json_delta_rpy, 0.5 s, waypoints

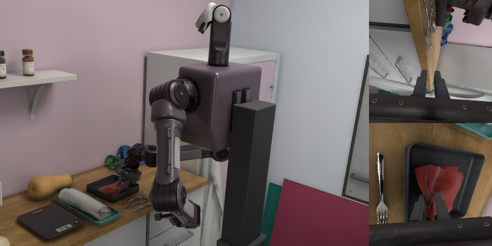R 505 26 921, 45 0 -89, 86 25 44, 17. L 251 -25 912, 80 -57 -21, 17 -12 98, 14. Base. Camera -739 1156 1708, 60 -75 -27, -77 -64 6

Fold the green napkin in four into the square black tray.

{"right": {"position": {"x": -9.0, "y": -10.8, "z": 71.5}, "rotation": {"roll": 1.0, "pitch": -0.2, "yaw": -1.8}}, "left": {"position": {"x": 0.6, "y": 4.4, "z": 4.6}, "rotation": {"roll": -0.6, "pitch": 0.5, "yaw": 0.0}}, "base": {"forward": 0.0, "left": 0.1, "turn_left": 0.0}}
